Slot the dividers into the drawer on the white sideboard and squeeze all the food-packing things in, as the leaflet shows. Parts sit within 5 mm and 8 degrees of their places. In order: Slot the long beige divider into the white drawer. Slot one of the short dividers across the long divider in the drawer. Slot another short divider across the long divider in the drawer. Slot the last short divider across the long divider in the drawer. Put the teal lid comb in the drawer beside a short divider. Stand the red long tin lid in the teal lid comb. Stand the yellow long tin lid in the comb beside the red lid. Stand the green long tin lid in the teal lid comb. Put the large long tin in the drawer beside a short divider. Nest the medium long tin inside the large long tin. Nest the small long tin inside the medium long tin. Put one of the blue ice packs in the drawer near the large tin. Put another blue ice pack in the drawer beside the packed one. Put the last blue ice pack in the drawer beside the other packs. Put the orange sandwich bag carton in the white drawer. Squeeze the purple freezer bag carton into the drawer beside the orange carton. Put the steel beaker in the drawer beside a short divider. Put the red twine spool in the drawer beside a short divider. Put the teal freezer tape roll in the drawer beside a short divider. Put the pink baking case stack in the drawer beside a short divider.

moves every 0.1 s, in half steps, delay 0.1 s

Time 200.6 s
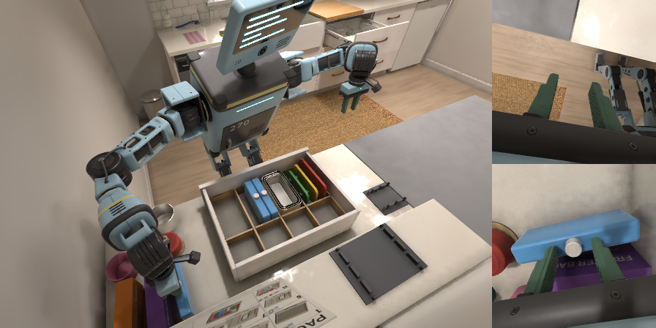C547 R440681304500600500543500410044e394626365 L604655469501600501408501461040e617624542

hold
R500500500500500500460
R500500500501500502460
R500500500501500502460
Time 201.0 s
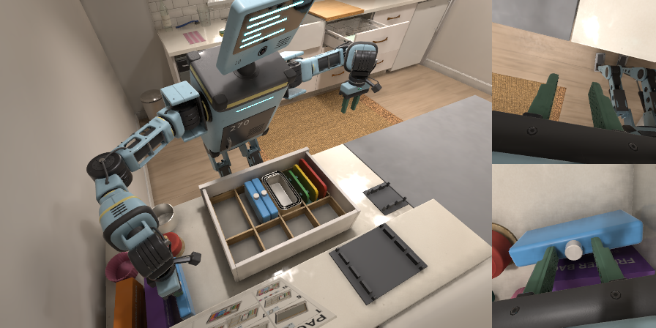C547 R440681304500600500543500410037e394626365 L604655469501600501408501461040e617624542

R500500500500500500470
hold
hold
R500494500
R500468500
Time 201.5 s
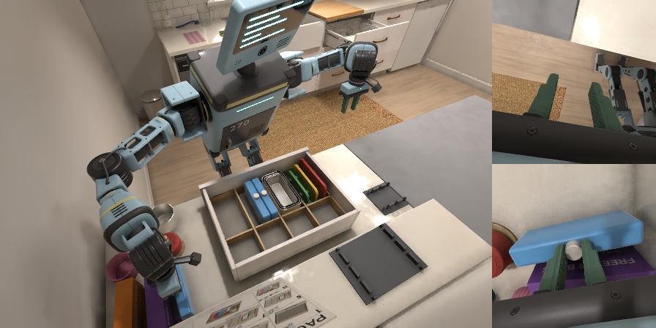C547 R440682304500600501543501410020e394626365 L604655469501600501408501461040e617624542

R500434500
R502410499
R503398501
R505394504
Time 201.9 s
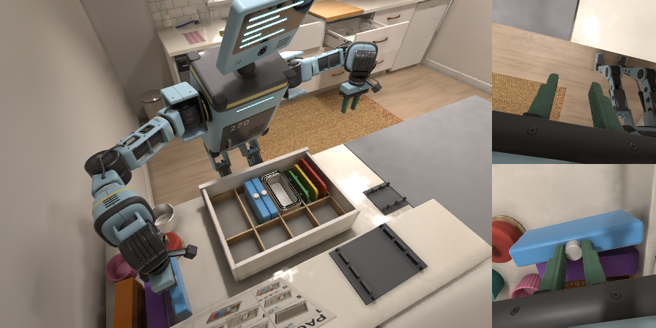C547 R440667304500600501543501410020e395623365 L604655469501600501408501461040e617624542

R511400512
R529422537
R548446565
R562470583500502500500e489490506
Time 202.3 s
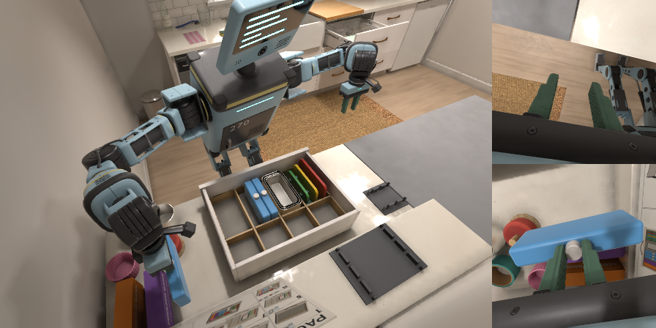C547 R444649309500600500543500410020e396617364 L604655469501600501408501461040e617624542

R566484590e493492504
R567492593e503494501
R569492592502502499500e509492500
R569492592e517486493
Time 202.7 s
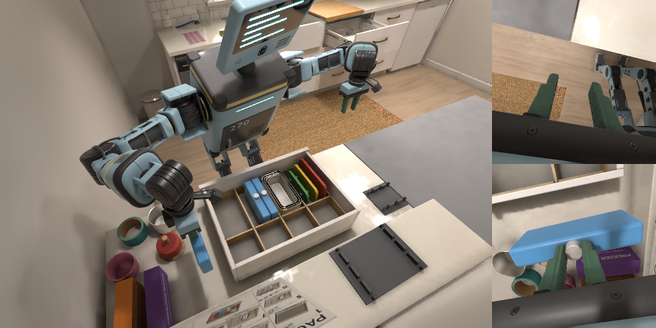C547 R460645331500600500542500409020e396615365 L604655469501600501408501461040e617624542

R569492592500502500500
R570490594500502500500
R570492594502502499500
R569492592502502499500
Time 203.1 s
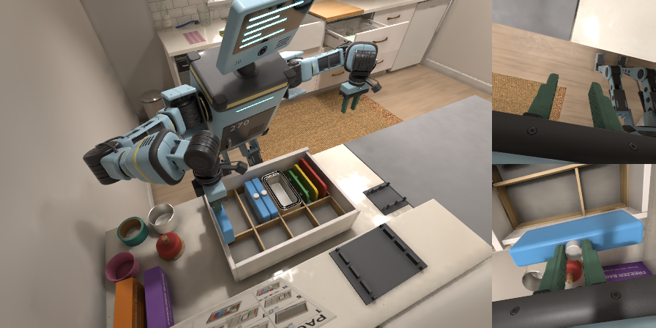C547 R473644348499600500541500409020e401613363 L604655469501600501408501461040e617624542

R567494591e557478483
R564502586500502500500e558476485
R557512578e556484486
R541534555502502499500e539502488
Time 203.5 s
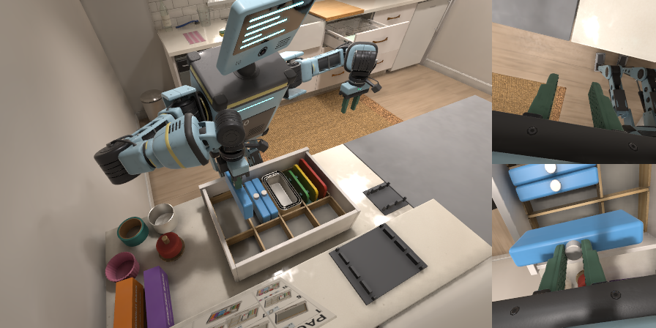C547 R487644366499600499540499408020e412609359 L604655469501600501408501461040e618624542

R520558530e518520491
R508564511e502522492
R502554504
R500530500
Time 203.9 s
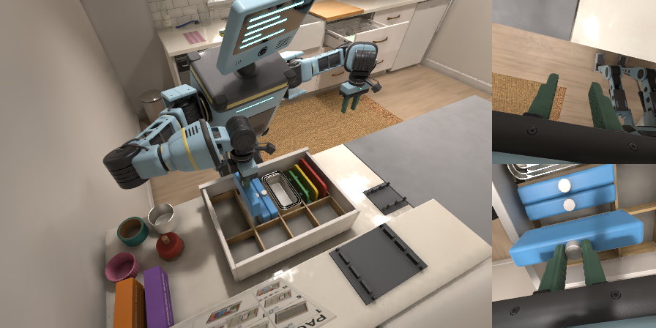C547 R491657372500600500539500408020e417612357 L604655469501600501408501461040e617624542

R500510500
hold
hold
R500510500
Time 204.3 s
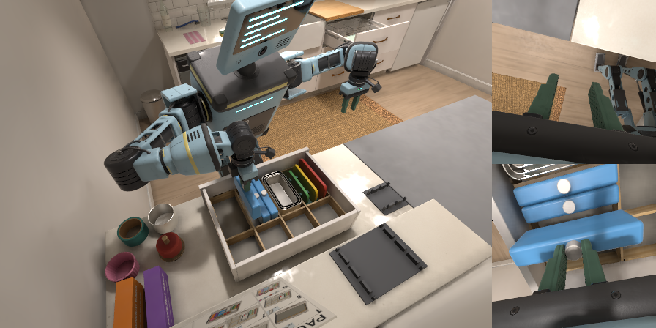C547 R491658372500600500539500408020e417613357 L604655469501600501408501461040e617624542

R501524502
R504530503
R505528502
R504526503
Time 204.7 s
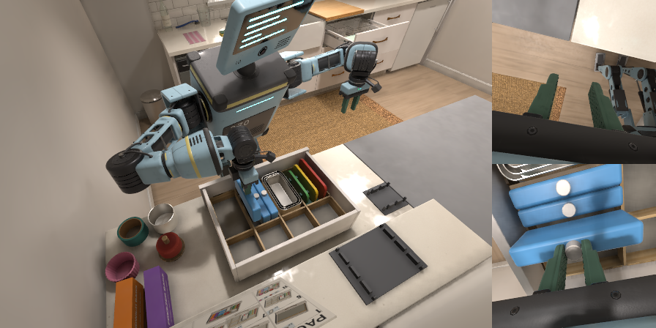C547 R492663372500600500539500408020e417615357 L604655469501600501408501461040e617624542

R504522503
R501522502
R500522500
R500530500
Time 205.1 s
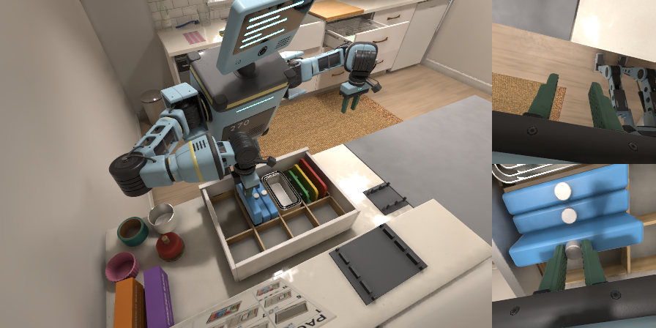C547 R492669373499600500539500408020e418618356 L604655469501600501408501461040e617624542

R500538500
R499540503
R501536502e502510499
R500522500
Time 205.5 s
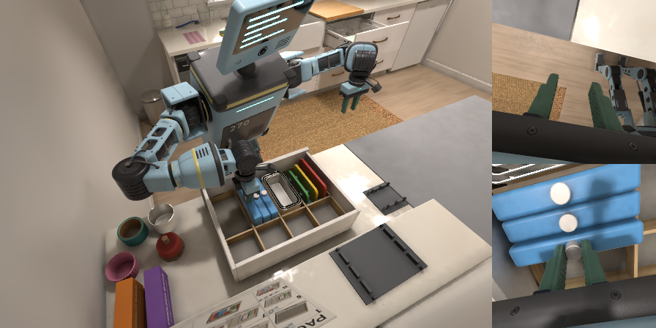C547 R492677373499600500539500408020e418622356 L604655469501600501408501461040e617624542

hold
hold
R500500500500500500514
hold
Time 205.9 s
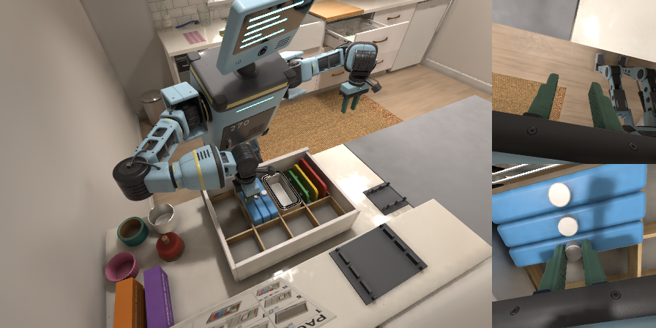C547 R492679373499600500539500408020e418622356 L604655469501600501408501461040e617624542

hold
hold
R499484498
R498456496
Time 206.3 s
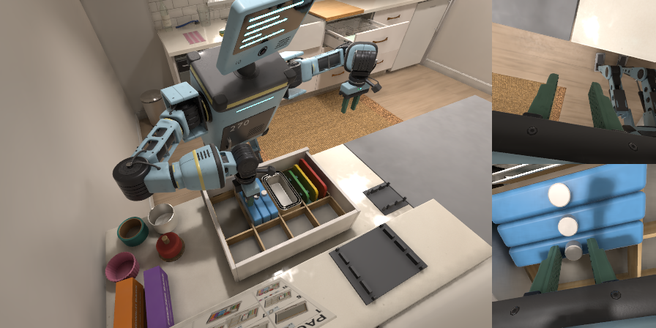C547 R492679373499600500539500408034e418622356 L604655469501600501408501461040e617624542

R488440486500506500530
R471446470500516500500
R455464454500526500500
R442486442501532502500
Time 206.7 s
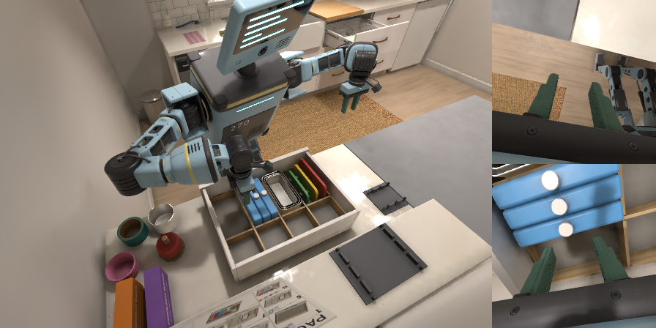C547 R488668368500600500531500405057e414618357 L604655469501600501408501461040e617624542

R437498436501536502500
R435502433498538501500e437504527
R435502433498538501500e444500527
R435502433500536500500
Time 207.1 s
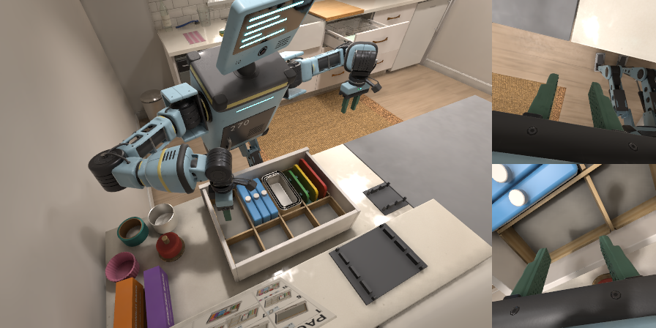C547 R475667355499600500505500400064e401619362 L604655469501600501408501461040e617624542

R435502433500536500500
R435502433498536501500
R435502433498536501500
R435502433500536500500
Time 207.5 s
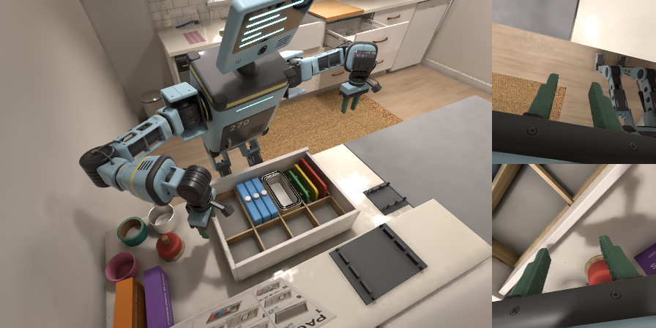C547 R459668338500600501474501403064e389621368 L604655469501600501408501461040e617624542

R435502433500536500500
R433502434498538501500
R433502434498538501500
R435502433498536501500
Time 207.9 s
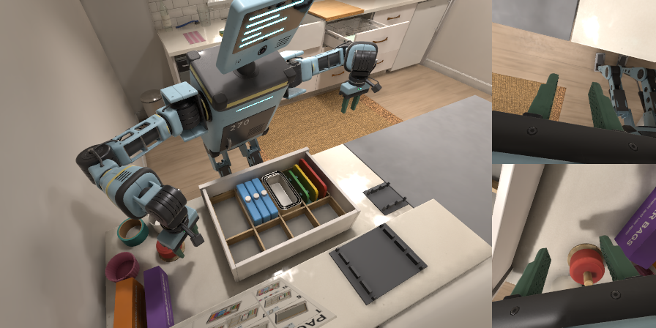C547 R444668324500600501449501414064e385623371 L604655469501600501408501461040e617624542

R436502434500536500500
R435502433500536500500
R435502433498536501500e506496494
R435502433498536501500e511494492
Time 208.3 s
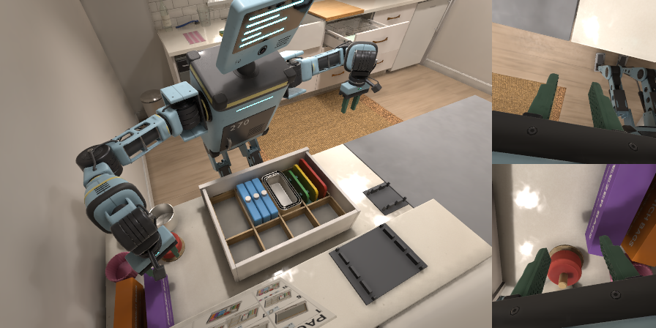C547 R432668312501600501430501429064e385623371 L604655469501600501408501461040e617624542

R436502434498536501500e518494486
R436502434498536501500
R435502433498538501500
R438502433498536501500
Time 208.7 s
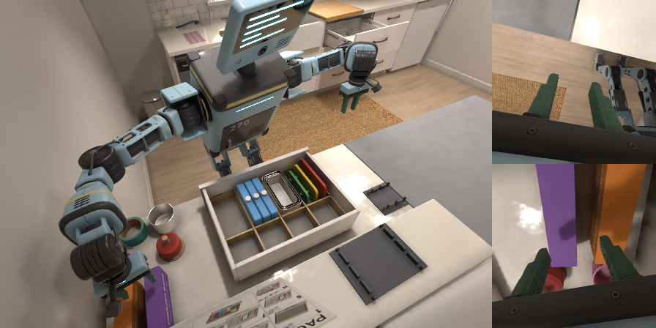C547 R416669296501600501411501454064e391622367 L604655469501600501408501461040e617624542

R447508442498530501500
R465518460498520501500
R482518478499510503500
R494510492
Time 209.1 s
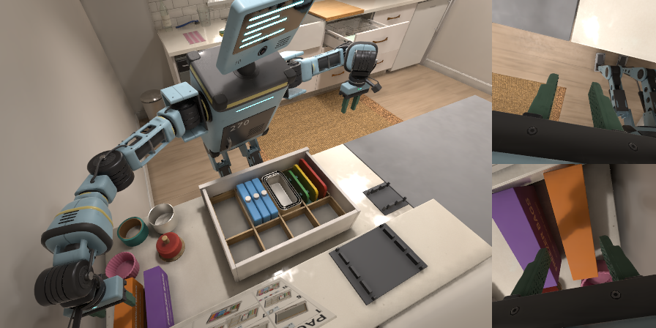C547 R407672287501600501405501469064e399622363 L604655469501600501408501461040e617624542

hold
hold
R500520500500502500500
R500540500
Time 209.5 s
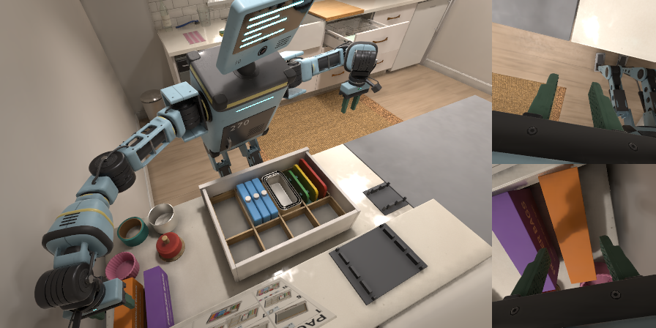C547 R407672287500600500405500469064e399623363 L604655469501600501408501461040e617624542

R500546500
R500540500
R501524502
hold
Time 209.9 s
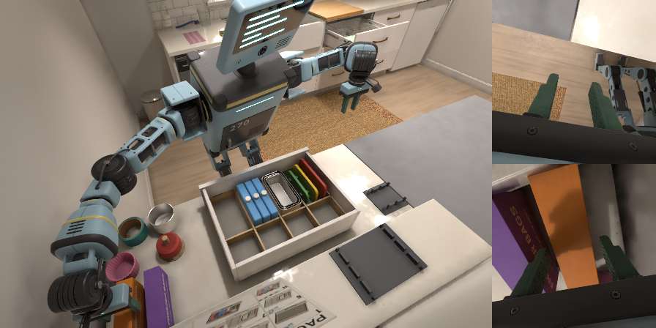C547 R407681287500600501405500470064e398626363 L604655469501600501408501461040e617624542

hold
R500500500500500500497
hold
hold
R500500500500500500497
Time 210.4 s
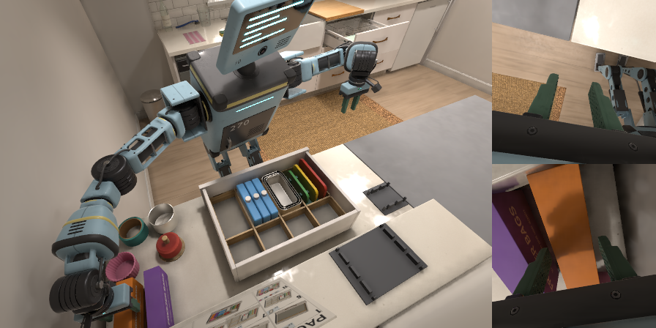C547 R407682287500600501405500470061e398626363 L604655469501600501408501461040e617624542

hold
R500500500500500500497
hold
R500500500500500500497
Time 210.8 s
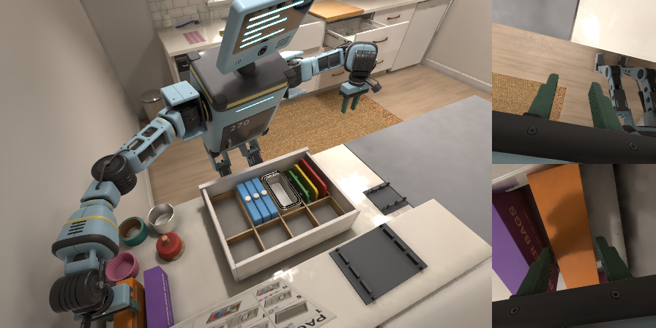C547 R407682287500600501405500470055e398626363 L604655469501600501408501461040e617624542

hold
R500500500500500500497
hold
R500500500500500500497
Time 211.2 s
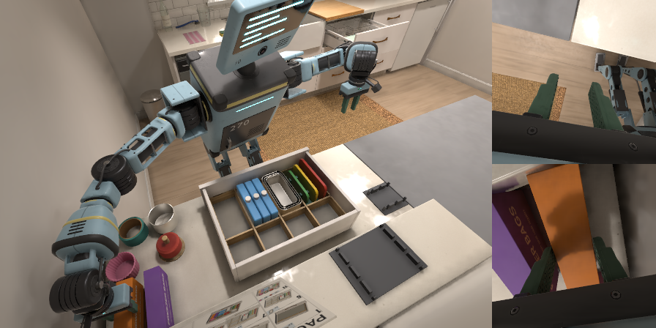C547 R407682287500600501405500470049e398626363 L604655469501600501408501461040e617624542

hold
R500500500500500500497
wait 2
R500494500
R500470500
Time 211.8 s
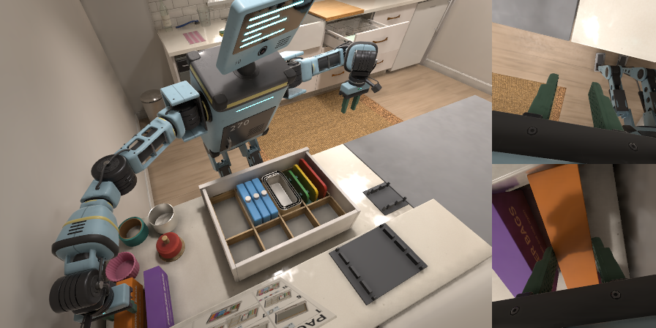C547 R407682287500600501405500470045e398626363 L604655469501600501408501461040e617624542

R500440500
R500416500
R502406499
R503402501
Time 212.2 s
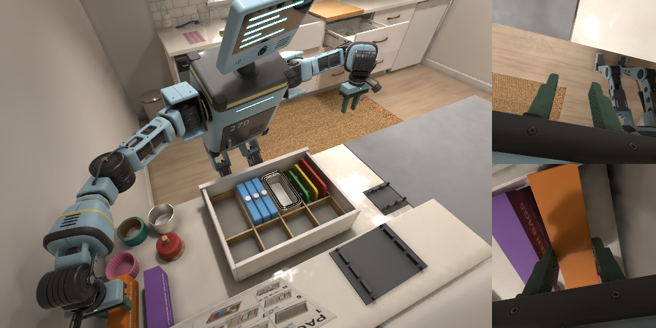C547 R407671287500600501405500470045e399622363 L604655469501600501408501461040e617624542

R508408507
R523422526
R542440550500498500500e457482525 Le500502500
R555464570e443496533
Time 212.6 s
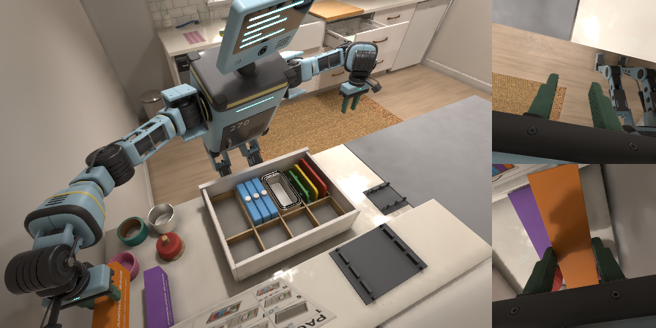C547 R410652289500600501405500470045e400615363 L604655469501600501408501461040e617624542

R565484581499498498500e444508532
R571494582499496498500e455514526
R571496582502496499500e470508520
R572494584
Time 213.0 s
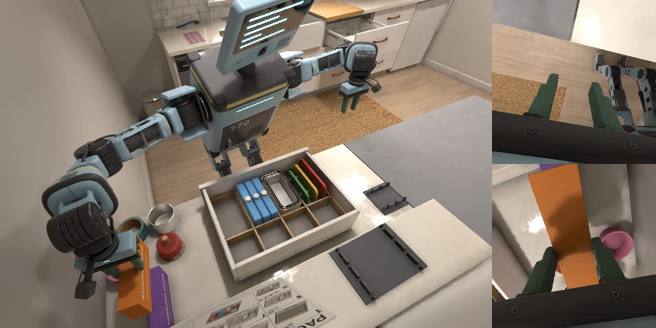C547 R422646305500600499405500468046e388616369 L604655469501600501408501461040e617624542

R571496587502498499500
R570496585502496499500
R572496584
R572496584502498499500
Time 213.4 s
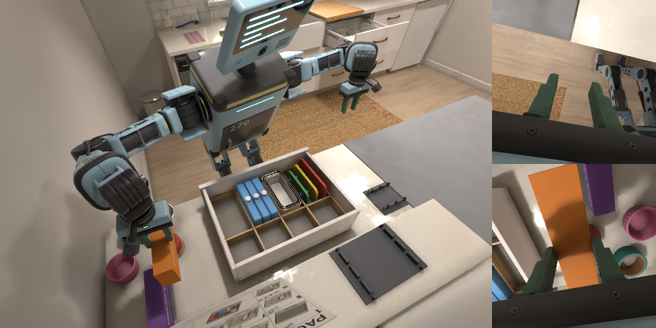C547 R437645323500600499406500466045e385617372 L604655469501600501408501461040e617624542

R572496584502496499500
R572494584e516484492
R572494584502498499500
R572494584502498499500
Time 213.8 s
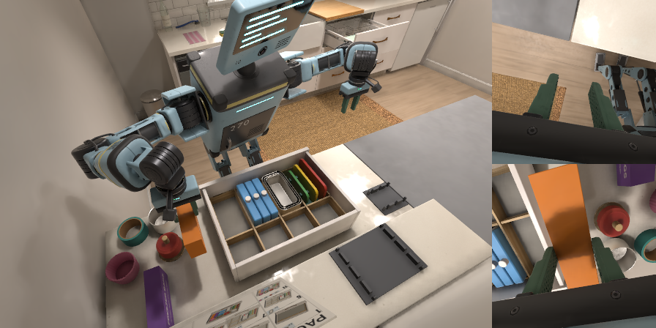C547 R452644340500600499407499464045e387615371 L604655469501600501408501461040e617624542

R571498582502496499500
R568506582
R559516573502496499500
R543536552e527494486
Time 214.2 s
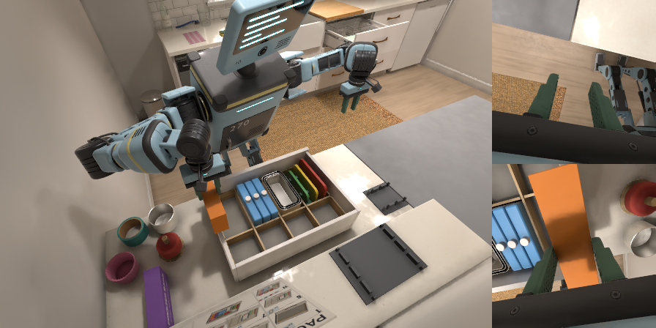C547 R467643357500600499407499462045e394611366 L604655469501600501408501461040e617624542

R525554530
R508566511
R502570504
R500560500
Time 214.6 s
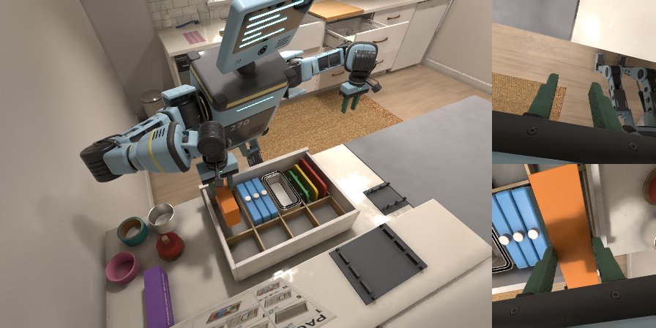C547 R473654365500600499408499461045e398613364 L604655469501600501408501461040e617624542

R500550500
R500528500
R500510500
hold
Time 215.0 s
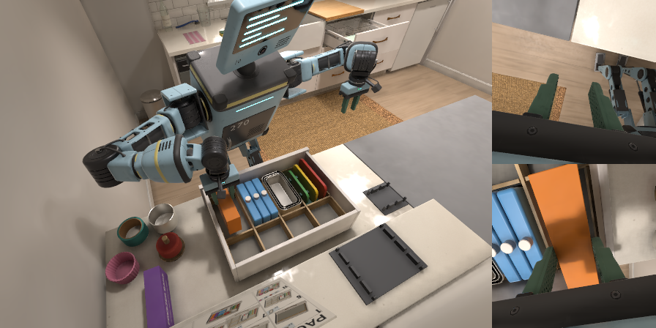C547 R473665364500600500408500461045e397617364 L604655469501600501408501461040e617624542

hold
R498514501498500505500
R497528499497500511500
R497536499495500512500
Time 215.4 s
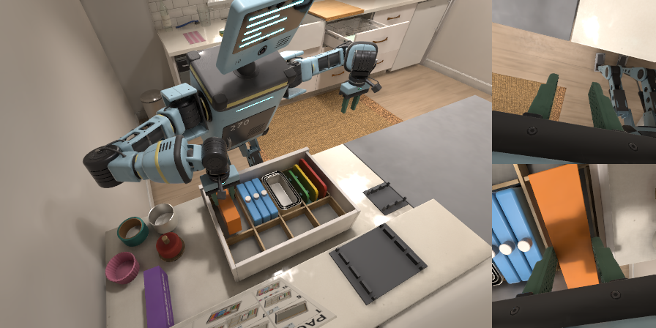C547 R473666365498600499408498461045e397618364 L604655469501600501408501461040e617624542

R497534499496500509500e514502493
R496532500496500509500
R496528497497500506500
R497526499
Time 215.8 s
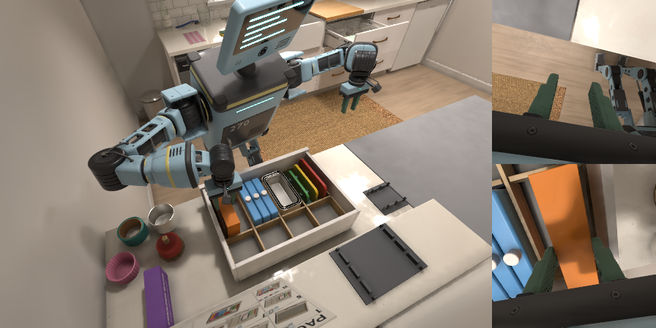C547 R472674364490599496408490461045e401619362 L604655469501600501408501461040e618624542

R497524499501500502500
R497514499
hold
hold
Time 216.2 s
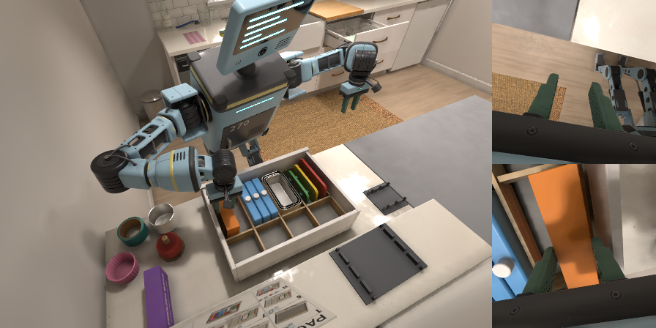C547 R472678364489599496409488461045e401620361 L604655469501600501408501461040e617624542

R500502500500500500506
hold
hold
hold
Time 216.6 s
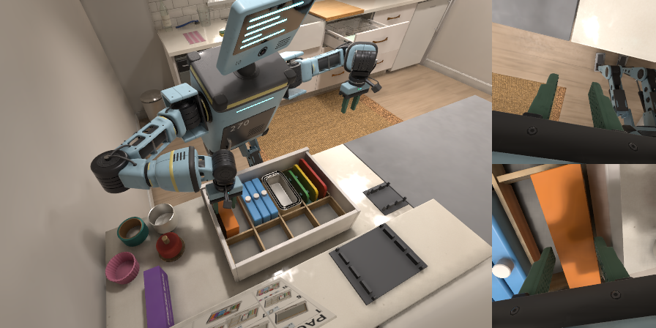C547 R472678364489599496409488461051e401621361 L604655469501600501408501461040e618624542

R501488502
R503464501
R501440497500500500513
R493426488
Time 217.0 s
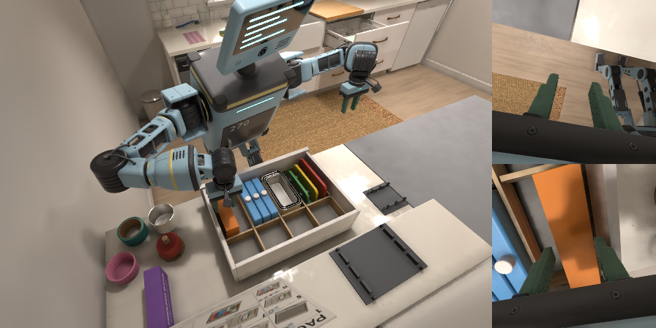C547 R472675364489599496409488461051e401619361 L604655469501600501408501461040e618624542

R480440466499500498500
R461472435501500497500e461496521
R450496414503502496500e454506524
R445506409
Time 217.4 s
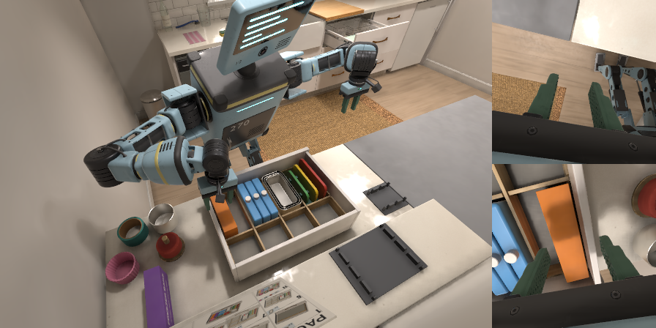C547 R468663357490599496409489461064e397616364 L604655469501600501408501461040e617624542

R445510409501502497500
R445510409500502496500
R446508406500502496500
R447508408500502496500
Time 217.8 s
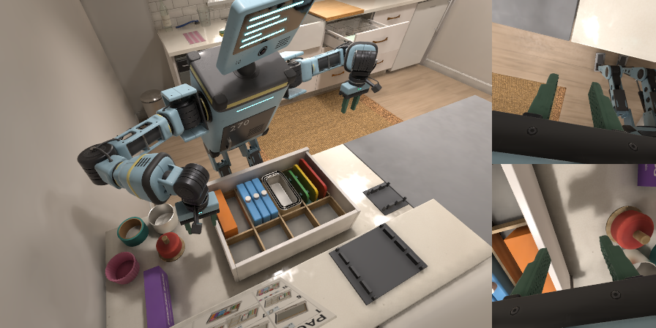C547 R456665337493600498408493462064e390619368 L604655469501600501408501461040e617624542

R445510409
R445510409501500497500
R448508410501502497500e513496491
R448508410500502496500e519494488
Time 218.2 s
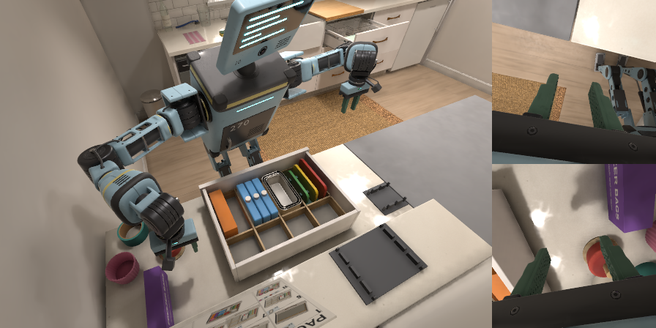C547 R444667318496600499407496463064e389621368 L604655469501600501408501461040e617624542

R447506408500502496500e527496483
R449508412
R456514426499500498500
R470522448499500498500
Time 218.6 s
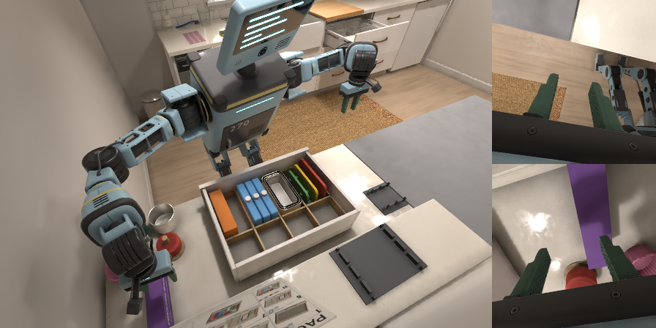C547 R431669297499600501406500465064e397621364 L604655469501600501408501461040e617624542

R483522468
R495512487
hold
hold
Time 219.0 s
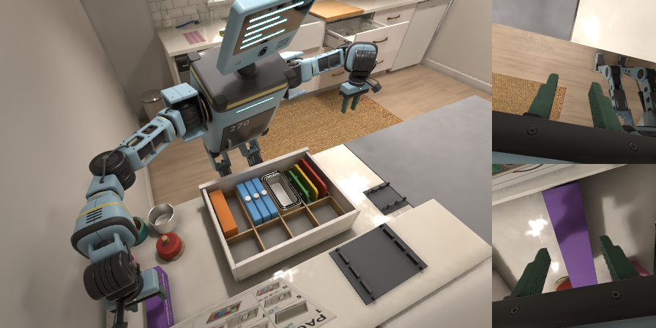C547 R427672291500600501406500465064e400621362 L604655469501600501408501461040e618624542

hold
R500520500
R500540500
R500546500
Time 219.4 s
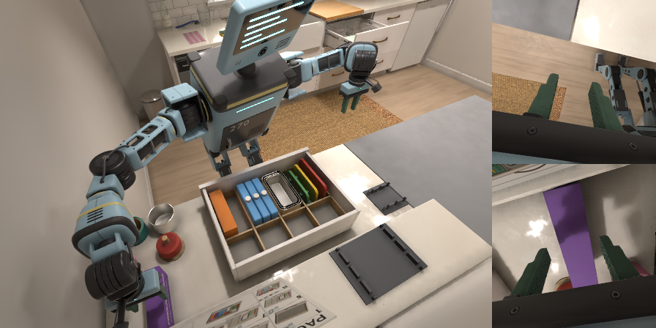C547 R428675291500600500406500465064e399623362 L604655469501600501408501461040e618624542

R502538499
R501522502
hold
R500500500
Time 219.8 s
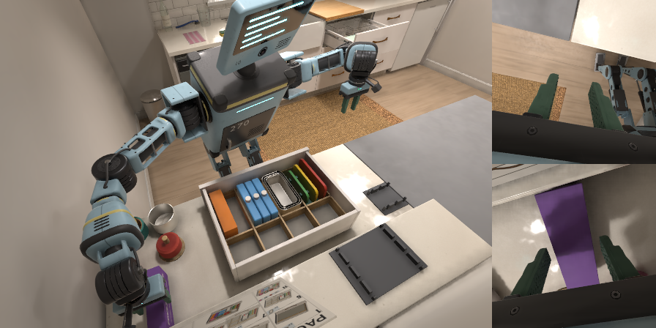C547 R428681291500600500406500465064e399625362 L604655469501600501408501461040e618624542

R500500500500500500497
hold
R500500500500500500497
hold
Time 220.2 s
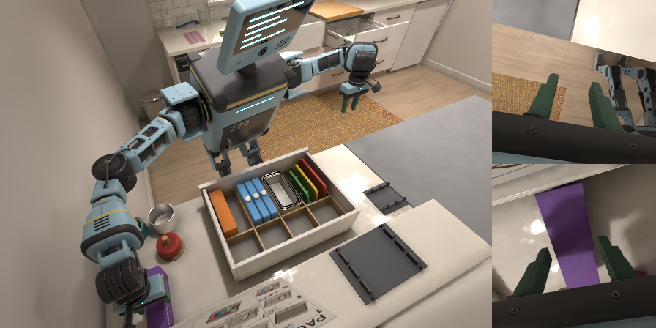C547 R428681291500600500406500465061e399625362 L604655469501600501408501461040e618624542

R500500500500500500497
hold
R500500500500500500497
hold
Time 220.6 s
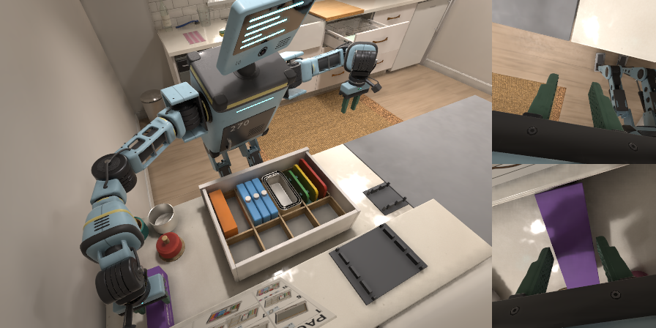C547 R428681291500600500406500465056e399625362 L604655469501600501408501461040e618624542

R500500500500500500497
hold
R500500500500500500497
hold
